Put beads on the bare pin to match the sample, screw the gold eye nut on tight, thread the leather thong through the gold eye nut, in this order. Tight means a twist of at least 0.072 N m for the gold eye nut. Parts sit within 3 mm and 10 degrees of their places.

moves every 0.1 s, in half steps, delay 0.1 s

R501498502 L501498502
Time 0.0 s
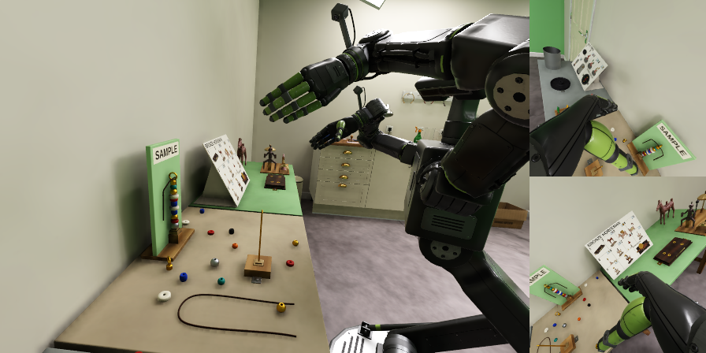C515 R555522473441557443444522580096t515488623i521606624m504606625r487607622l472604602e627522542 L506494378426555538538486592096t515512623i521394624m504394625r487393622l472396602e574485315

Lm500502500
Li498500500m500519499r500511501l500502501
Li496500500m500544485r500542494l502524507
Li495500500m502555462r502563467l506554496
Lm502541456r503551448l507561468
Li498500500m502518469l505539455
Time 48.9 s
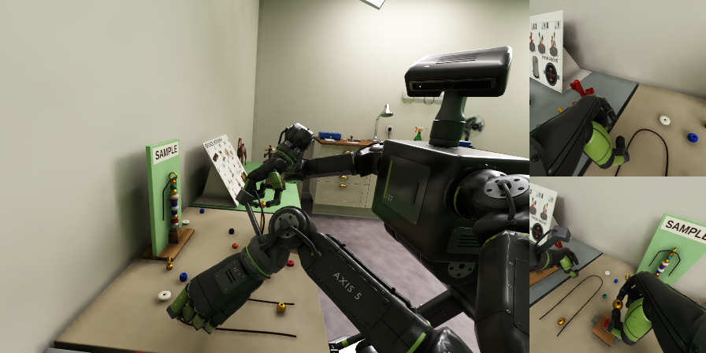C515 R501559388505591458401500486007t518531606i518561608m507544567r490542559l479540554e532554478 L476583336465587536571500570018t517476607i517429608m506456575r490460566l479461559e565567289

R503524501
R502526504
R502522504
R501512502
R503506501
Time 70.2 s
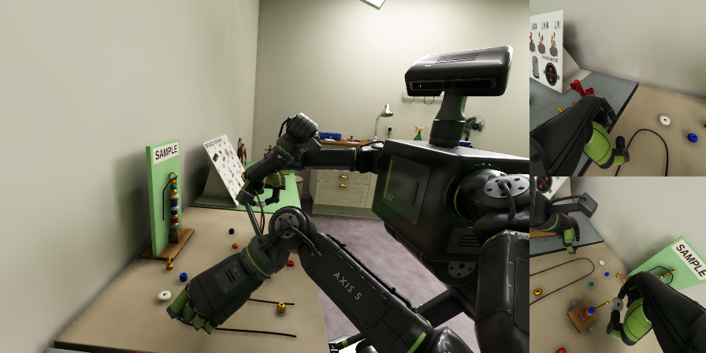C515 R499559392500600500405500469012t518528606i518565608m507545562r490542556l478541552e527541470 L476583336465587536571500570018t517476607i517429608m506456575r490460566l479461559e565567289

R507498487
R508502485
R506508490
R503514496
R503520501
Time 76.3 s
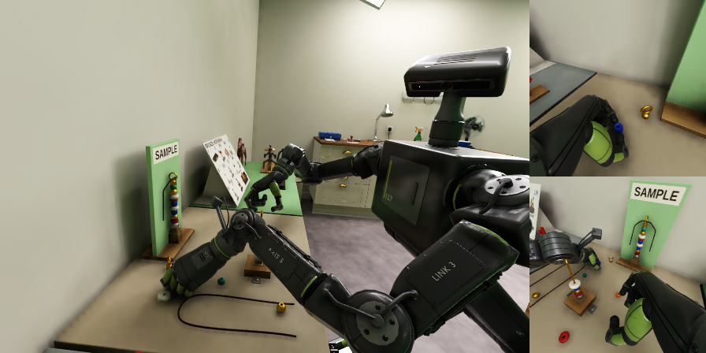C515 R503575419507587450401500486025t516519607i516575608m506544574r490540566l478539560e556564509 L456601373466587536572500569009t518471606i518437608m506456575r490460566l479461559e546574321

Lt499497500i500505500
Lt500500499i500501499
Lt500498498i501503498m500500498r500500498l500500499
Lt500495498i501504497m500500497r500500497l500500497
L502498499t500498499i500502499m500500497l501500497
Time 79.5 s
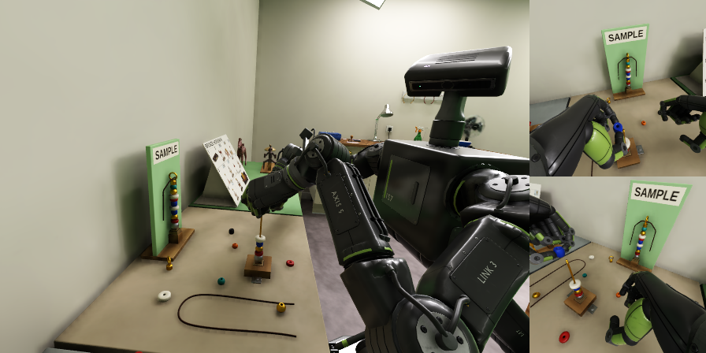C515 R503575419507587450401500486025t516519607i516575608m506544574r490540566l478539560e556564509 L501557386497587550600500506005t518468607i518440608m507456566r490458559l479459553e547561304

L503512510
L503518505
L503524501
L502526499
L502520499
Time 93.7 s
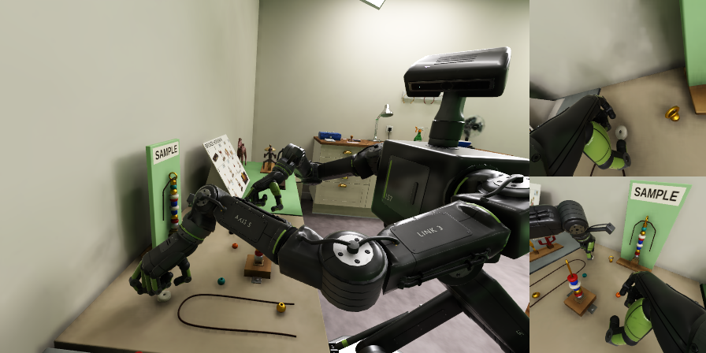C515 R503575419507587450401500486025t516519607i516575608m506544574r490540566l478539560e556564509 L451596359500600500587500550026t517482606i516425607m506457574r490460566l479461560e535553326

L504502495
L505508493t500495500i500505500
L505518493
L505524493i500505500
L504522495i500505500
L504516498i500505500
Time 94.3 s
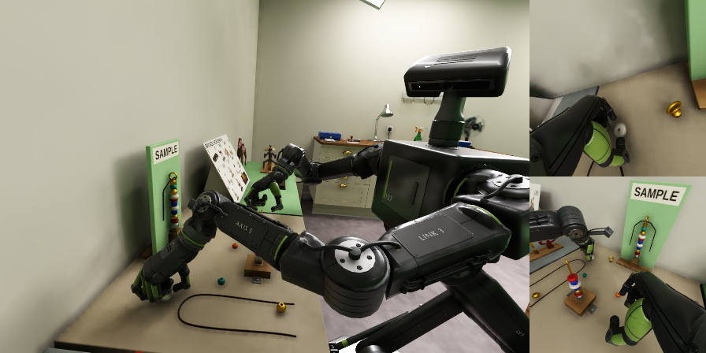C515 R503575419507587450401500486025t516519607i516575608m506544574r490540566l478539560e556564509 L451600357500600500587500550019t517477607i517429607m506457574r490460566l479461560e536555325

Lt501498500i501505500
Lt501497500i501505500
Lt501496500i501505501
Li500502500
Lt500499499l500500499
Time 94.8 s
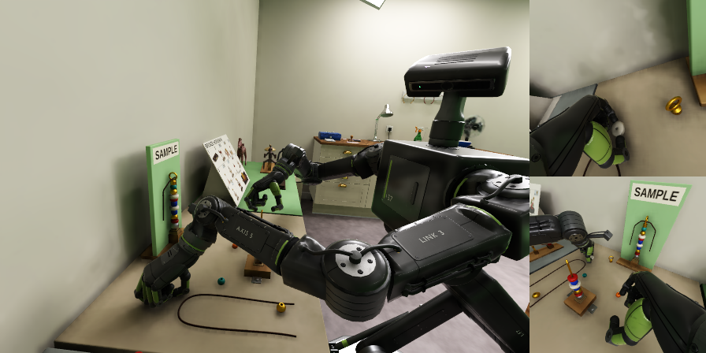C515 R503575419507587450401500486025t516519607i516575608m506544574r490540566l478539560e556564509 L451601357500600500587500550014t517475607i518436608m506457574r490460566l479461560e536556325

Lt500497498i500503498m500500497r500500498l500499498
L502500499t500495498i501505498r500500497l501500497
L504490498m500500497l501499497
L507478501500502500500t500495498i501507498m500500497r500500497
L515458508501508502500m500500497r500500497l501500498e499482482
L530442513501514502500m500500497l500500498e501478472
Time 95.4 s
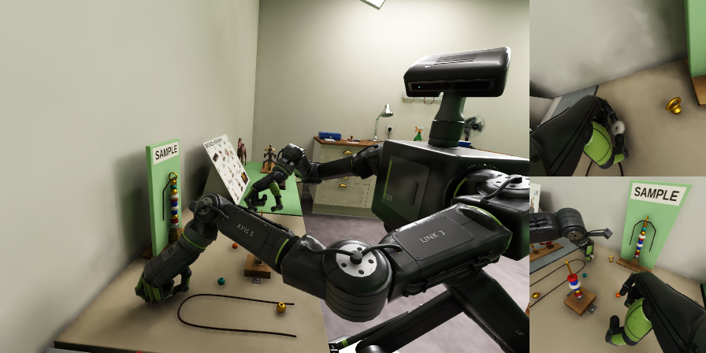C515 R503575419507587450401500486025t516519607i516575608m506544574r490540566l478539560e556564509 L452599357500600500587500549011t517472606i518436608m506456570r490460562l479460556e536555324

L547432520500522500500m500500497r500500497l500500498e507480462
L561428528500530500500e507480462
L566426533500532500500t500496499m500500497r500499497l500499498e508478464
L568428534502534499500
L571428534501536497500
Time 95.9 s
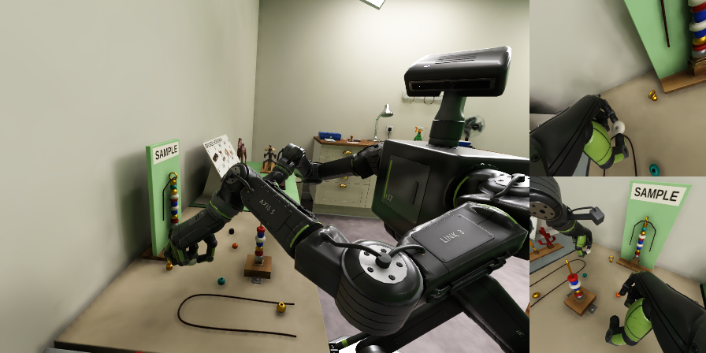C515 R503575419507587450401500486025t516519607i516575608m506544574r490540566l478539560e556564509 L466581365499600500596501527011t517472606i518435608m506456565r490459558l479460553e538550314

L571426534499534498500m500499498r499499498l500499498
L569426535499534498500
L569428535502534499500
L571436534502534499500t500496498r500498499
L570444533500534500500e501476493
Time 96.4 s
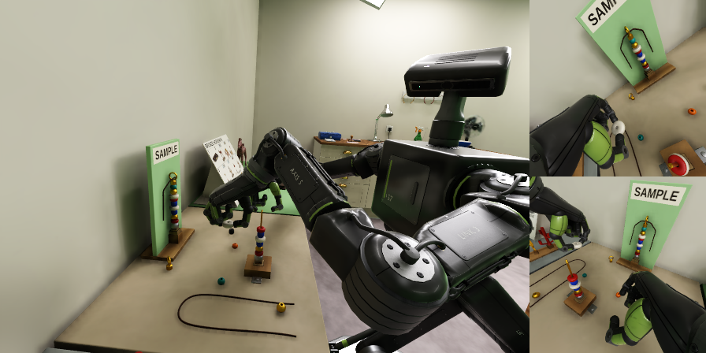C515 R503575419507587450401500486025t516519607i516575608m506544574r490540566l478539560e556564509 L484563375499600500600501496011t517472607i518436608m506455563r490458556l478458551e539544309

L568464534499530498500e500484496
L562482530501526497500e498492501
L547496524501518497500
L531500515500512500500
L515498508
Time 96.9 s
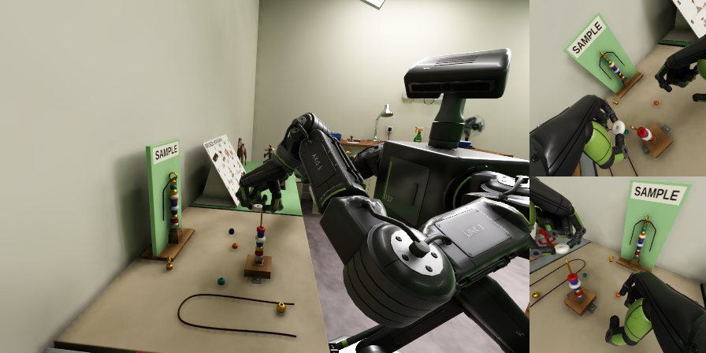C515 R503575419507587450401500486025t516519607i516575608m506544574r490540566l478539560e556564509 L499557382500600500596500473011t517472607i518436608m506455563r490457555l478458551e539541308

hold
hold
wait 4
L505498504
L507500510
L508502514
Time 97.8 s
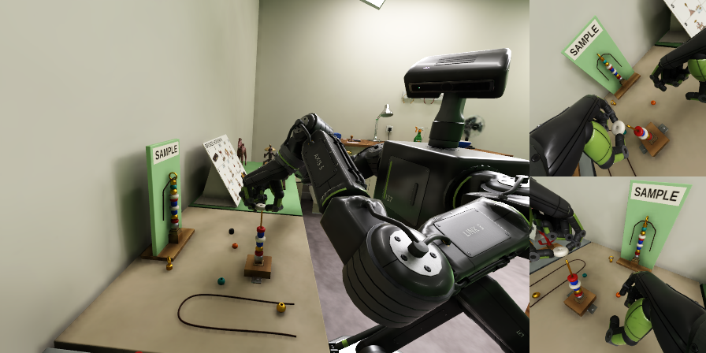C515 R503575419507587450401500486025t516519607i516575608m506544574r490540566l478539560e556564509 L500557383500600500596500471011t517472607i518436608m506455563r490457555l478458551e539541308

L506504515
L507508512
L506514506
L503518501
L502520499
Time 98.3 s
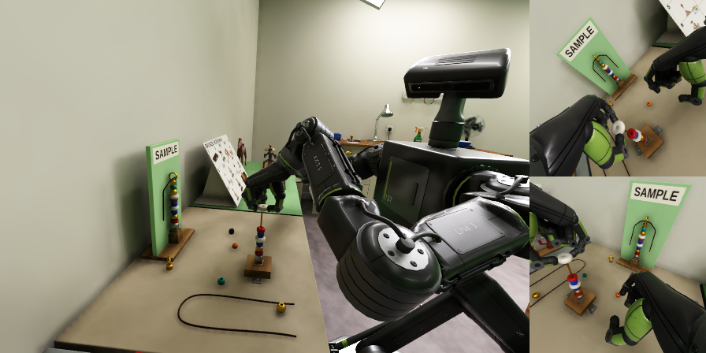C515 R503575419507587450401500486025t516519607i516575608m506544574r490540566l478539560e556564509 L501559387500600499596500471011t517472607i518436608m506455563r490457555l478458551e538542311

L502516499
L502512499
hold
hold
hold
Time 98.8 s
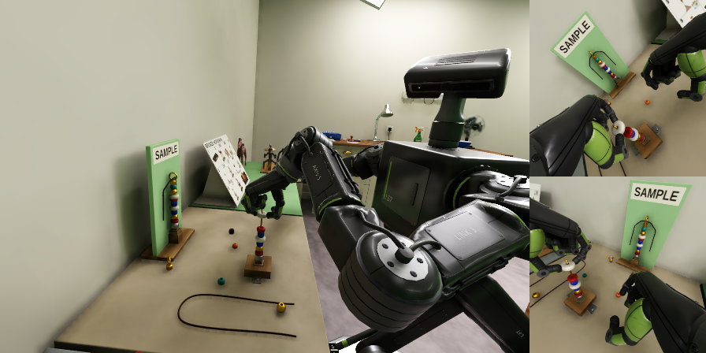C515 R503575419507587450401500486025t516519607i516575608m506544574r490540566l478539560e556564509 L501563387500600500596500471011t517472607i518436608m506455563r490457555l478458551e539545310

L502506499
L502516499
L504524498
L502526499t499497499i501506498
L502522499t500499499i501502499
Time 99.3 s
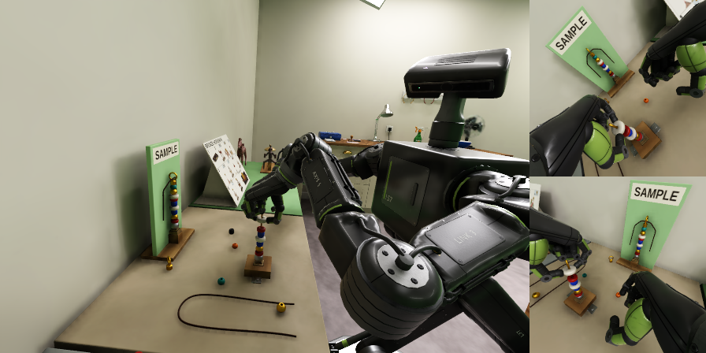C515 R503575419507587450401500486025t516519607i516575608m506544574r490540566l478539560e556564509 L501567387500600500596500471011t517472607i518436608m506455563r490457555l478458551e539547310

L502514499t500501500i500499500
L502506499t500503500i499497500
Lt500506501i499496499
Lt499509501i499490499m500501505r500502504l500501504
Lt499506500i499493499m500500506l500501503
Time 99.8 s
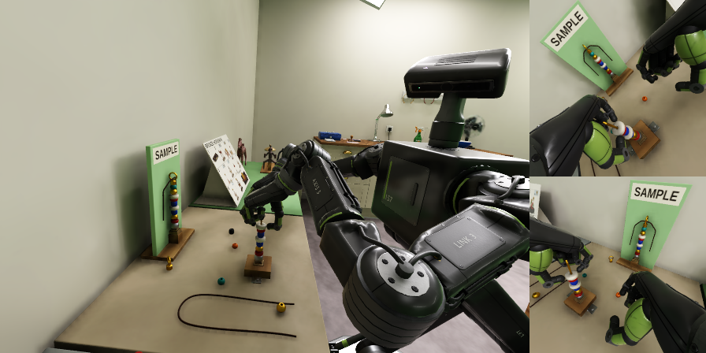C515 R503575419507587450401500486025t516519607i516575608m506544574r490540566l478539560e556564509 L501571387500600500596500471018t517477607i517431608m506455563r490457556l478458551e540549309

Lt499503499m500500506r500502507l501502506
L503498496t500500499m500500506r500500504l500500503
L500498487m500501505r500500502l500500503
L496496475502500499500r500500502l500500502
L494500455504496498500m500500502
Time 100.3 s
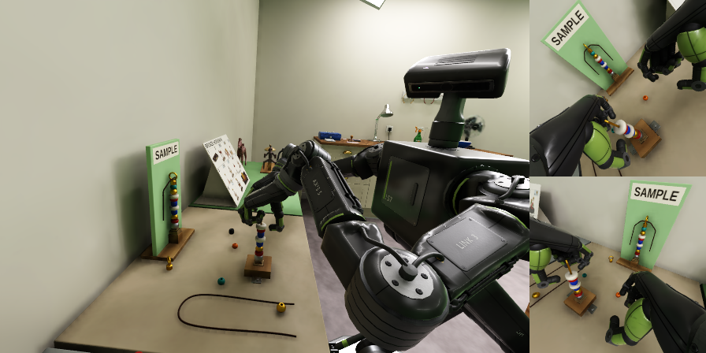C515 R503575419507587450401500486025t516519607i516575608m506544574r490540566l478539560e556564509 L501570385500600500596500471025t516481607i516425607m506457573r490459562l478460557e541549308

L497508440508492498500t500498500i500501501r500501503l501501502
L509524433514486497500i500502500m500499500
L521538434520480496500t500497500i500503500e564526429
L529546436523474497500t500499499
L532550437525472496500t500499500m500500501r500500501
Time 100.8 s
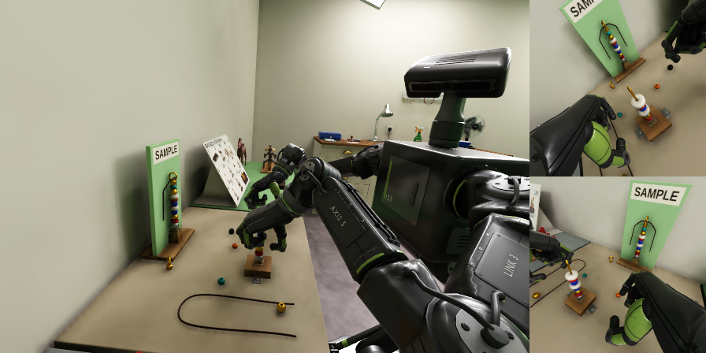C515 R503574419507587450401500486025t516519607i516575608m506544574r490540566l478539560e556564509 L503577370502599512599500484022t516479607i517428607m506456574r490460565l479461559e552553294

L535554438526472497500i500502500m500501500r499500500
L535554438527472499500t500501500i500500501m500501500r500500501
L536552444527474499500t500499500
L532550451523476501500i500499500
L527540465517482502500t500499500
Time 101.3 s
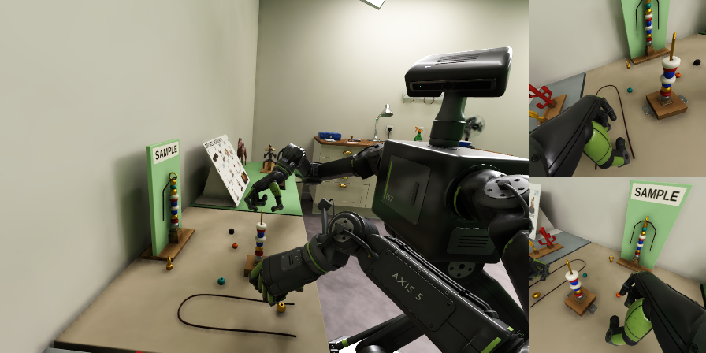C515 R503575418507587450401500486025t516519607i516575608m506544574r490540566l478539560e556564509 L512591355497593536600500509020t516478606i517428608m506457574r490460566l479461559e577558277

L516526480512488501500
L507512492
L504502498
hold
hold
hold
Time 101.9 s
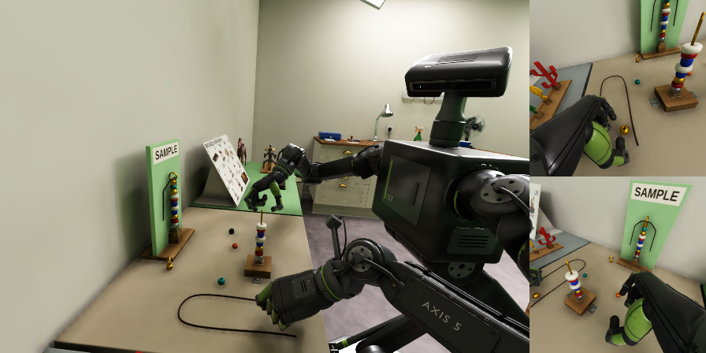C515 R503575418507587450401500486025t516519607i516575608m506544574r490540566l478539560e556564509 L515596351493591542599500517020t516477606i517428608m506457574r490460566l479461559e587557272

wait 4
L499498503
hold
hold
L503498501
hold
hold
L502504504
L501510506t501495500i501505500
